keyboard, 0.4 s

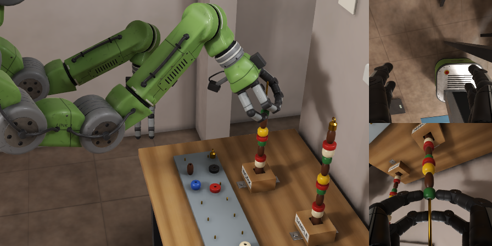R 200 638 1037, 63 76 -17, 27 0 96, 16, tips 18 -17 131, 18 15 132, -18 7 128, -18 -7 128. L -108 839 1318, 0 100 0, 3 0 -100, 126, tips 18 74 147, 18 -74 147, -18 -74 147, -18 74 147. Base. Camera 843, 0 54 84, 100 0 0

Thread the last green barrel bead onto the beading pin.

R> z17 thumb 0 -11 -1 index 0 11 0 middle 0 15 1 ring 0 -15 1
